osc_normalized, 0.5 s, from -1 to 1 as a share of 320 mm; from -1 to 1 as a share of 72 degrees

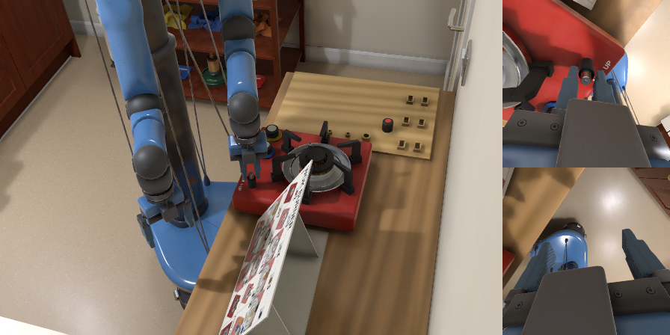R 403 -487 146, 4 -3 -100, -34 -94 2, 94. L 435 -209 117, 0 0 -100, -76 -64 0, 24. Base. Camera 1166 -1031 1259, -46 52 -71, 80 60 -8

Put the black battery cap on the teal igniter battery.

[0.000, 0.000, 0.000, 0.000, 0.000, 0.000, -1.00, 0.103, 0.268, 0.180, -0.002, 0.004, 0.240, 0.50, 0.000, 0.000, 0.000]
